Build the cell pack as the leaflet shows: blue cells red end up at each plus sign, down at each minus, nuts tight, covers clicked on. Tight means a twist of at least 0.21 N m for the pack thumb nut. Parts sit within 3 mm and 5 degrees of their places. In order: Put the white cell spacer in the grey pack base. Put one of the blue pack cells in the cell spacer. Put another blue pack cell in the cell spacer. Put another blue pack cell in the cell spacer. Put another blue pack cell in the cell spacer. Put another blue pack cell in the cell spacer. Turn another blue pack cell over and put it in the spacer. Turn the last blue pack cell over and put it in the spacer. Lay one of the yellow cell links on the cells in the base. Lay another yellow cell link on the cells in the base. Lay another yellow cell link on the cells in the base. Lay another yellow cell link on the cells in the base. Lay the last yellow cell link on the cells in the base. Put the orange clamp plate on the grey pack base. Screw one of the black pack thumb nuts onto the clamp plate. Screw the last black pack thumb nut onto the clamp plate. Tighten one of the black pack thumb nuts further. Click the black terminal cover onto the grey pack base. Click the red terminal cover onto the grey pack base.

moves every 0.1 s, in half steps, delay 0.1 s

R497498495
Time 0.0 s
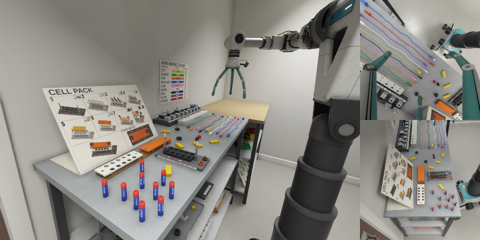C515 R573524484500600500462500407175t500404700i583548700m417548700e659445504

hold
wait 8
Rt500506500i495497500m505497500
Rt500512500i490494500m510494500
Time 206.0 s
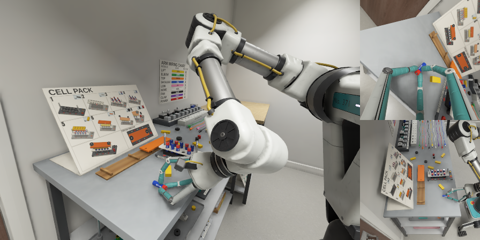C515 R492577348439564546527462589012t500487699i509505698m488507700e518471378

Rm504495498
Rt500503499
Rt500501499m502498499
Rt500501500m500500501
Rt500499500i501501500m499501500
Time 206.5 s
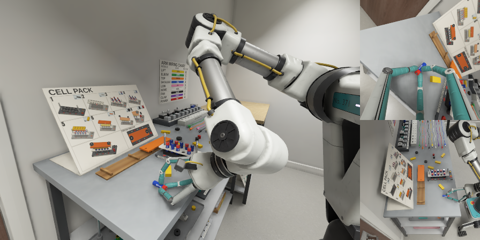C515 R492577348439564546527462588012t500487699i508505698m488507700e518471378

Rt500498500i502501500m499501500
Rt500497500i503502500m498501499
Rt500497500i503502500m497501500
Rt500495500i506503501m495502500
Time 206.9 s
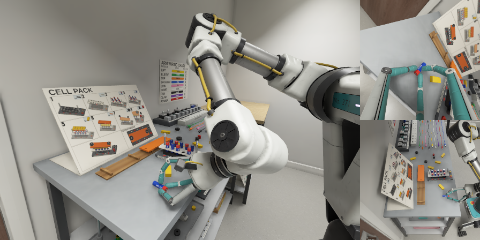C515 R492577348439564546527462588016t500484699i510506698m487509700e518471378

hold
Ri504502501
Rt500497501i502501501
Rm498500500
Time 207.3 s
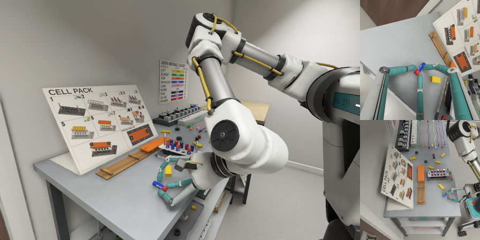C515 R492577348439564546527462588027t500481699i517510700m483510700e518471378

Rt500497501i501501500
Rt500496501i501500500
Rm498500500
hold
Rt500496501
R501498498501498498500
R499484502494492492500
R496470505489484482500t500496501
R492462512475470465500t500497501m501500500
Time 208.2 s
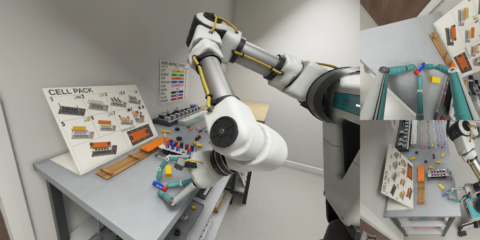C515 R492576348440568543522463590030t500477700i518510700m481510699e520469383

R488462517467456452500t500501500m501500500
R485468521457446443500t500503499
R481472521454440440500
R477476520450438438500
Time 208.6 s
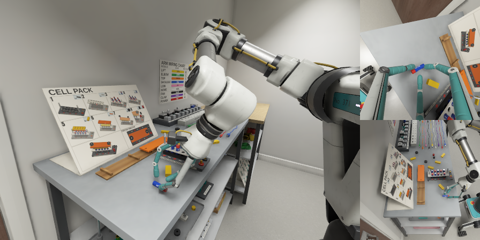C515 R491573349453586518494476597029t500479700i518510700m482510699e531465408

R471480518448438438500
R469486520449438436500
R467492517449438434500
R467498517447436433500
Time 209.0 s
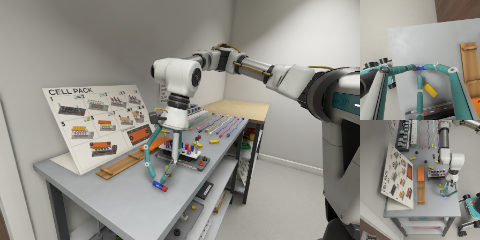C515 R489571351492597479457515589028t500479699i518510700m482510699e545484437

R469500513447436433500
R471506512447436433500
R474510509450438437500
R480514502458448447500
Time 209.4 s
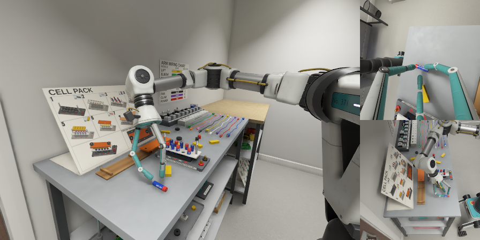C515 R487570352532586459444552565028t500479699i518510700m482510699e539499434

R485518500468462461500
R494514498480476475500
hold
hold
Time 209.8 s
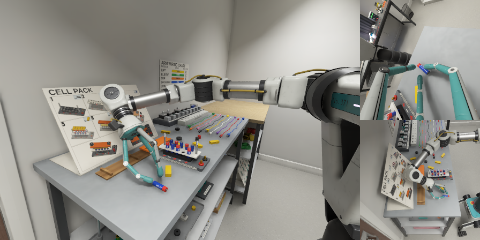C515 R486572352558568455447573542028t500479699i518510700m482510699e527512421

hold
hold
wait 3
R501510496500498500500
R499522496500496500500
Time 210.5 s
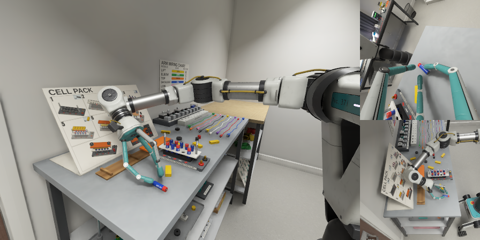C515 R486572352559567455447574541028t500479699i518510700m482510699e526513419

R500530494500494500500
R500528494
R501520496
R501510498
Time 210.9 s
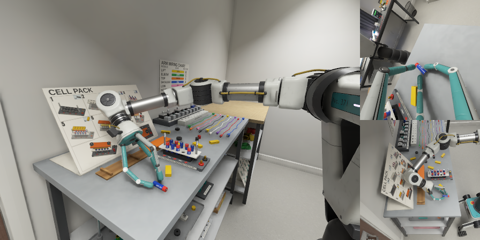C515 R486576352560567456446574539028t500479699i518510700m482510699e525515417

hold
Ri500502500
hold
Rm500502500
Rt500505500i496499500m504500500
hold
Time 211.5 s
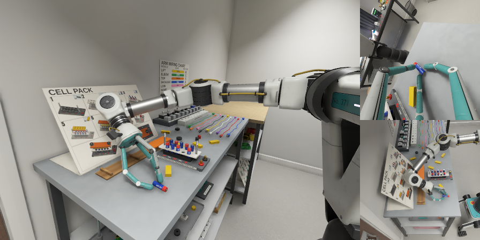C515 R486577352560567457446574539027t500480699i518508699m482508699e525516417

Rt500505500i496499500m504499500
Rt500504500i496499500m504499500
Rt500502499i497499499
Rt500504499i495498499m505498499
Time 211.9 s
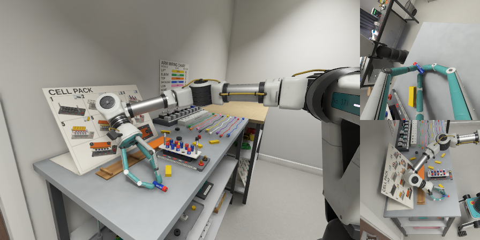C515 R486578352560567457446574539015t500487699i512507699m487507699e525516417

Ri495498499
Ri495498499
hold
Rt500497501i500501500m501500500
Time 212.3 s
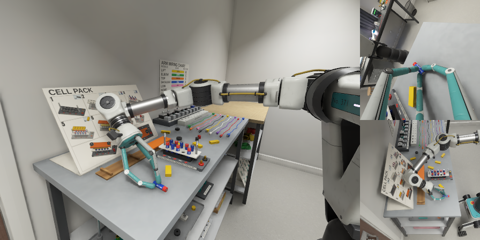C515 R486578352560567457446574539012t500490698i511506699m488506699e525516417

Ri500501501
Rt500498501m502501501
Ri498501500
Rm503500500
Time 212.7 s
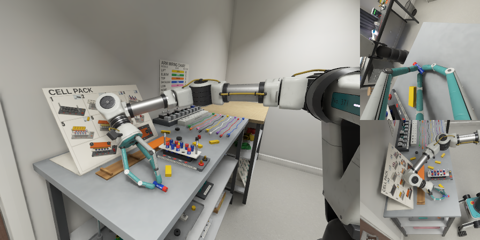C515 R486578352560567457446574539015t500487700i513506700m488507700e525516417

R501496496e497492497
R504482495506500508500e502474507
R506466494512500516500i497500499
R514454490525500535500m503500499
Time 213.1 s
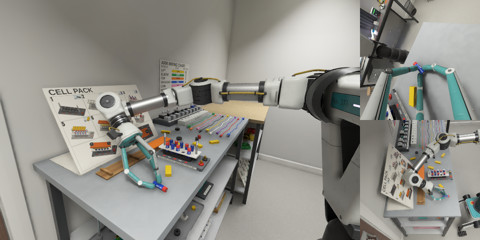C515 R486577352559569458444573540015t500487700i512507700m488507700e525515417

R519454487537500551500
R522458482545500564500
R525464480550500570500i497499499m503499499
R525470479549500572500i496499499e535376515
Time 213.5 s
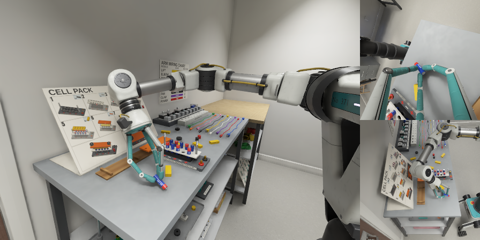C515 R487572351538589474428546552014t500487700i512507700m488507700e530501424

R527476479549498572500
R527482479549498572500m504499498
R527486479551498572500
R527492479551500572500
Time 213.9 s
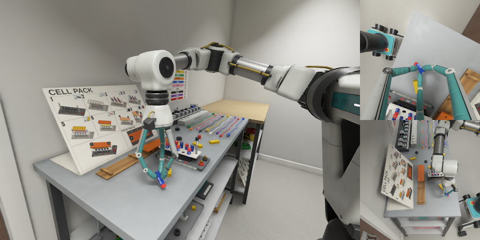C515 R489569350499600501418499558014t500487700i512507700m488507700e535481424

R525498479551500572500
R525504480548500569500
R520510481545500564500i495499498m504499499
R515520486533500550500
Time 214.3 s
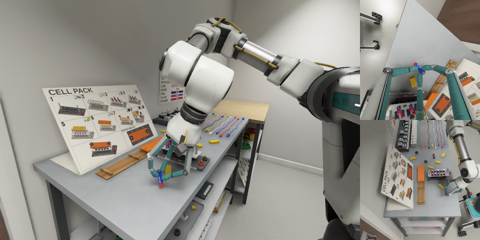C515 R490569349458585531430448549014t500487700i512507700m488506699e530461402

R510526488523500534500
R506522495
Rm505500499
hold
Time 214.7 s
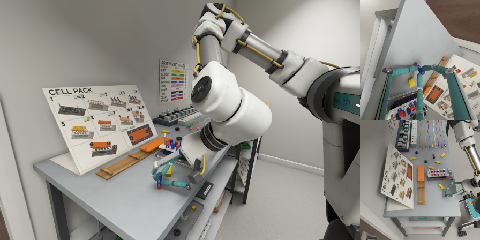C515 R490571348446574539439433543014t500487700i512507699m488507699e526461389

hold
Rm505499499
Ri495498499
Rt500494500i501501499m500502499
Rt500493500i503503499m497503499
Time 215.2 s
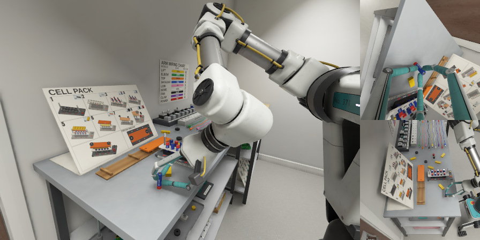C515 R491571349446574539439433543014t500487700i512507699m488507700e526461389

Rt500494500i504503499m496503499
Ri504502500m496502500
Ri503501501m497501501
Rm498500501
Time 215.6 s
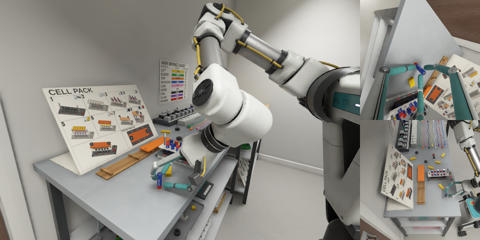C515 R491572349446575539439433543027t500479700i516510699m484511699e526461389

Ri501500501
hold
hold
R498494499493494487500
R494492505486488471500
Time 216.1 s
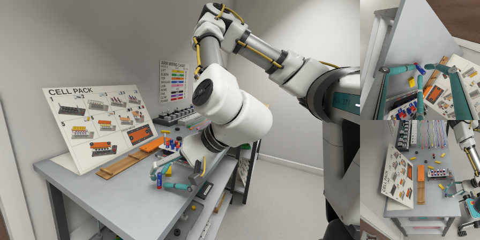C515 R491572348446575538438434543028t500479700i518511700m482511700e526461390

R488486511475480451500
R483482516468474436500
R476480516462468427500
R472480515460468427500
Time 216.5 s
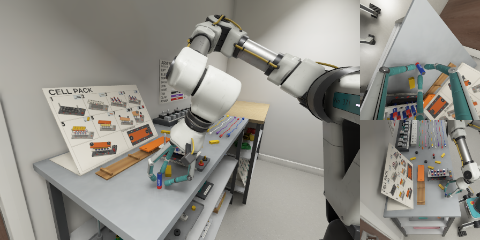C515 R490571349465591524420458543028t500479700i518511700m482511700e531463406

R476484509463470436500
R481488507473478452500
R491492501484486472500
R496496499491492487500
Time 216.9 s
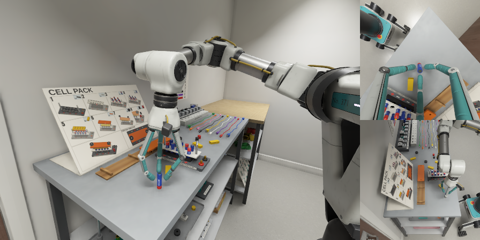C515 R489569350496600502406496534028t500479700i518511700m482511700e535475422

hold
hold
hold
hold
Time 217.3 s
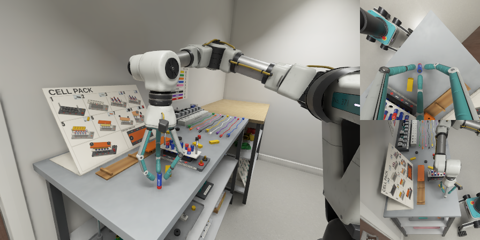C515 R488569350500600500405500532028t500479700i518511700m482511700e535478424

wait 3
R503498497
R504498495503500499500
Re497494495
hold
hold
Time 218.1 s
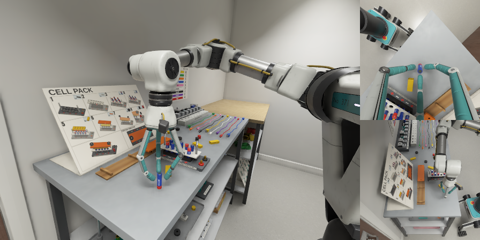C515 R489569350500600501405500532028t500479700i518511700m482511700e535477423

hold
Rt500503500i497498500m502498500
Rt500506500i495497500m504497500
Ri495497500m504497500
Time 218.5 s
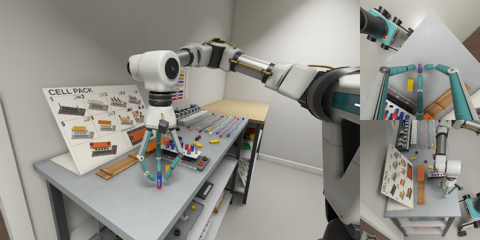C515 R489569350500600501405500532022t500483700i515509700m484509700e535477423

Rt500506500i495497500m504498500
Rt500506500i495497500m505498500
Rt500506500i495497500m504498500
Rt500501500i499499500m501499500
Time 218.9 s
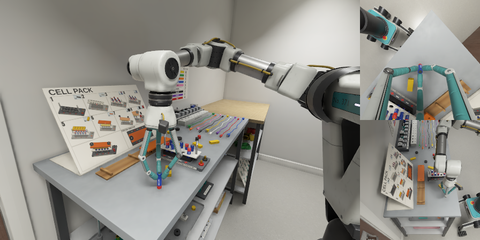C515 R489569350500600501405500532012t500489700i511506700m488507700e535477423

Rt500505498i492495497m507495497
Rt500511495i486492493m514492494
Rt500514494i482490491m518490492
hold
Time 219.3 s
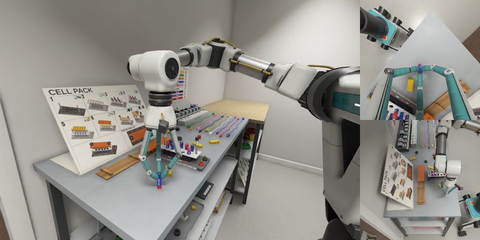C515 R489569350500600501405500532009t500490699i509506699m489506699e535477423

Rm518490492
Ri483490493
hold
hold
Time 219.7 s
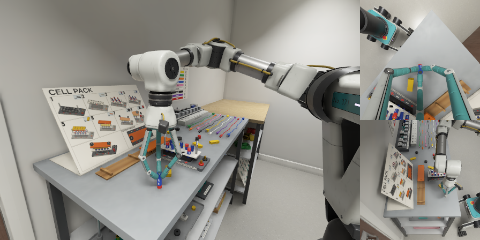C515 R489569350500600501405500532008t500491699i509506699m489506699e535477423

R506488506
R511476518500496500500
R522466544500490500500
R533462569500482500500
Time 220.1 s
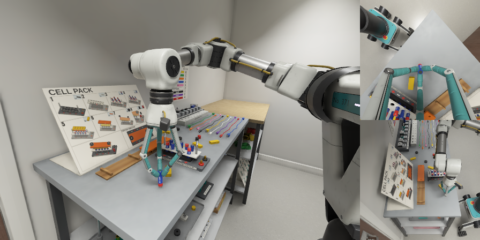C515 R490567353500600501405500530008t500491699i509506699m489506699e538476425

R546460596500476500500
R553458613500472500500e601500592
R558458623500468500500e612504591
R558460623501468498500e614506583
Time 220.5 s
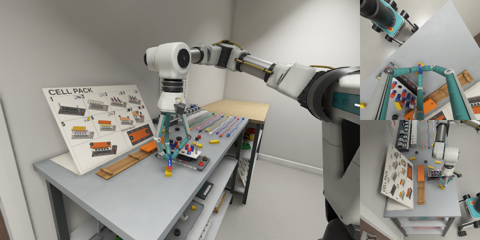C515 R496561367500600500402500518008t500491699i509506699m489506699e548476435

R555466613501470498500e609514573
R547476598501474498500e598518562
R534488571501482498500
R524500545501488498500
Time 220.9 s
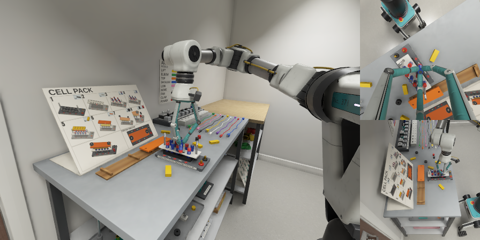C515 R505557385500600499400500502008t500491699i509506699m489506699e566477448

hold
R505504506
hold
hold
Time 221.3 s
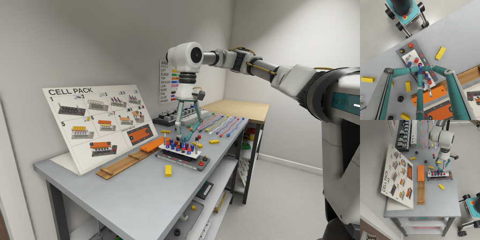C515 R507557390500600499400500498008t500491699i509506699m489506699e571479451

R501498498502500501500
hold
hold
Rt500511496m519491492
hold
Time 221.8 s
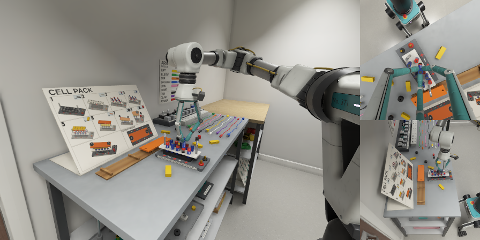C515 R507557390500600500400500498008t500491699i509506699m489506699e571479451

hold
hold
R504498495501500503500i482491492
R504500495505500506500
R506500494504498508500
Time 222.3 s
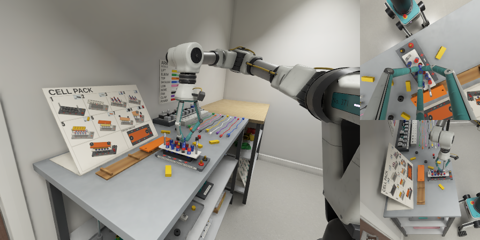C515 R507557390500600500400500498009t500491699i509506699m490507699e571479451

R504500493506498508500
R504500495506500508500
R504502495505500506500
R504506495
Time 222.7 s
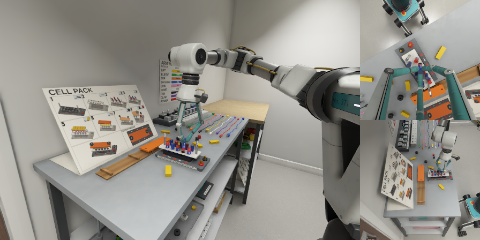C515 R507558389496600503400496498009t500491699i509506699m490507699e571478451

R503510497
R503512499
R501514498
R501514496
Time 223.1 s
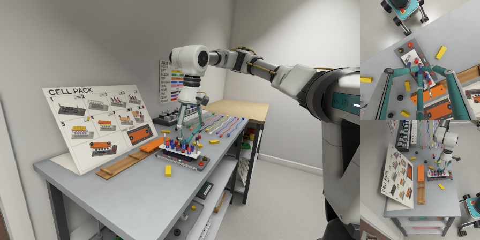C515 R508560389495600504400495497009t500491699i509506699m490507699e571479451

R501514496
R501514496
R501512498
R501512498
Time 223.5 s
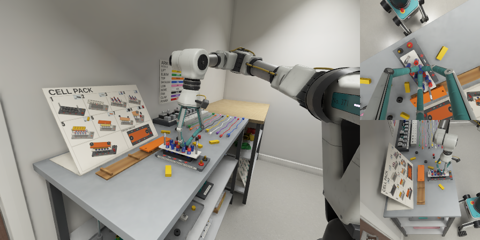C515 R507562389495600504400495497009t500491699i509506699m490507699e571480451

R501512498
R503512497
R503510497
hold
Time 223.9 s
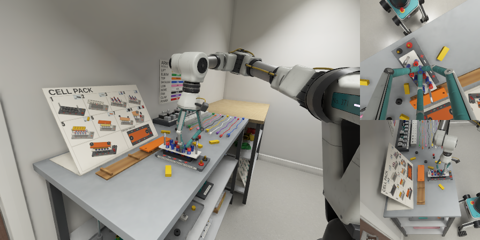C515 R508565389495600504400495497009t500491699i509506699m490507699e570481451

R501502498
hold
hold
hold
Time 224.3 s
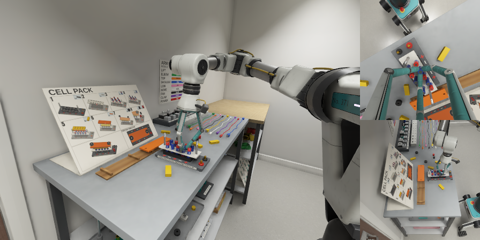C515 R508565389495600504400495497009t500491699i509506699m490507699e570482451

hold
Rt500505498i490496496m510495496
Rt500501500i500500501m500500501
Rt500499500i501500500m499501500
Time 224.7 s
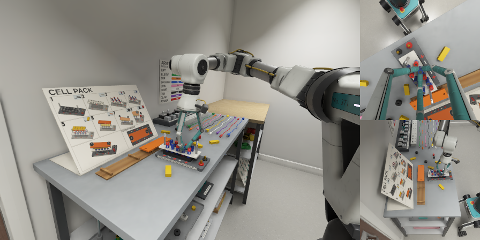C515 R508565389495600504400495497009t500490699i509506699m489507699e570482451

Rt500498500i501500500m499501500
Rt500498500i501501499m499501499
Rt500497500i502501500m498501500
Rt500497500i502501500m498501500
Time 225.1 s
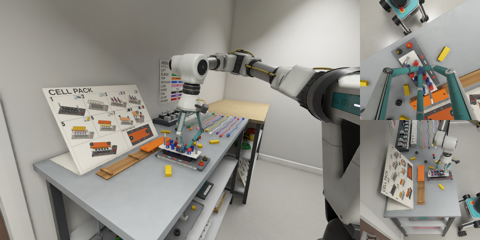C515 R507565389495600504400495497014t500488699i511507699m487508699e570482451

Rt500497500m499500500
hold
Rt500498500m501500500
hold
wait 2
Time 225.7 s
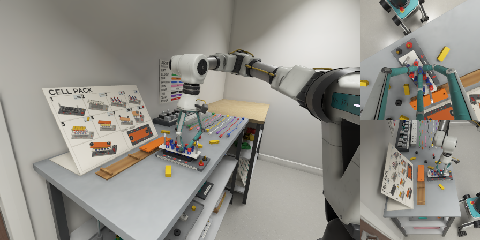C515 R507565389495600504400495497018t500485698i513508700m487509700e570482451

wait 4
Rt500500501
R501492496t500493501i505503500m495502500
R501478496t500485501i510506500m490505500e510486501
R498466493499506502500t500478500i514508500m486507500e509484499
R494462486496518507500t500474500i515508500m485508500
R487470475490532512500t500476499i514508500m486508500
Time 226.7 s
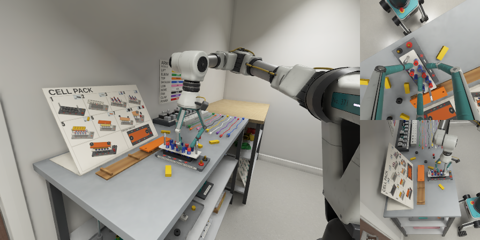C515 R507562389494600504400494499048t500468699i525515700m474515700e571480451

R482484463485546516500t500479500
R479496454484556518500t500481500m496502500
R474508454483562522500
R467514456480564523500t500508501e498502499
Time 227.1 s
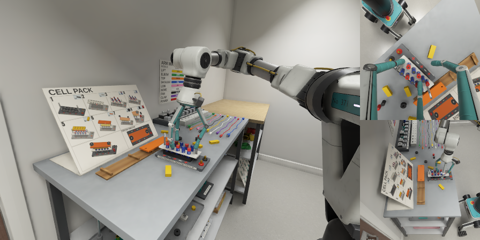C515 R502560383485599499405486528081t500444699i537521700m463521700e571479451

R466520454478566525500t500513501
R469524453478566525500
R469528453478564523500t500505500
R470532455481560521500
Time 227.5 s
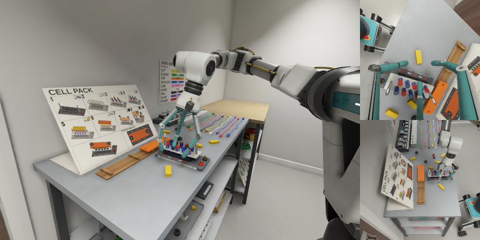C515 R496564376471596496424480562072t500457700i537521700m463521700e568479450

R473530460483554520500
R481528467486544517500
R486524477490530512500e481504492
R494520486494518506500
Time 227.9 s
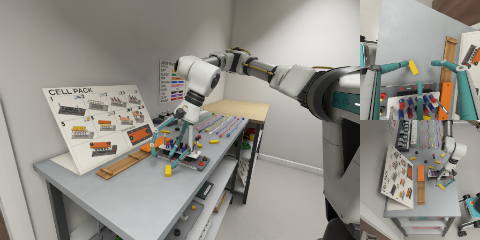C515 R492568371462592497443479580072t500458700i537521700m463521700e564480448

R496512492497508503500
hold
R501500496
hold
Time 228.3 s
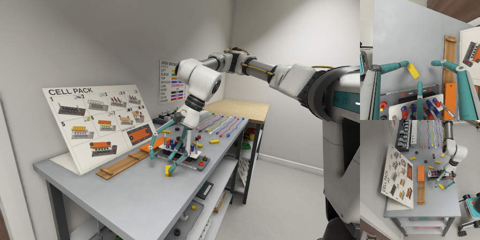C515 R491570370460591497448480583072t500458700i537521700m463521700e562480447

hold
hold
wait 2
R501512498
R500526500
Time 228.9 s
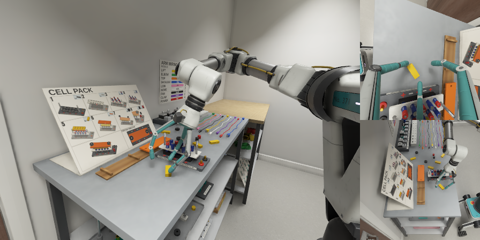C515 R491571370460591497448480583072t500458700i537521700m463521700e562480447

R500536500
R501534498
R501522496
hold
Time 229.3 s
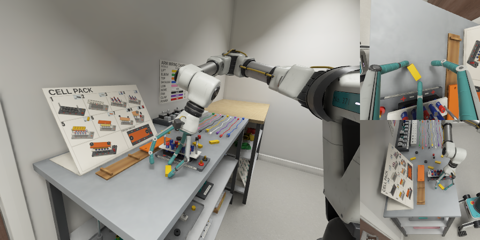C515 R491576370460591497448480583072t500458700i537521700m463521700e560483447

hold
R501502498
Rt500499500
hold
Rt500505500i495497500m505497500
Ri496498500m504498500
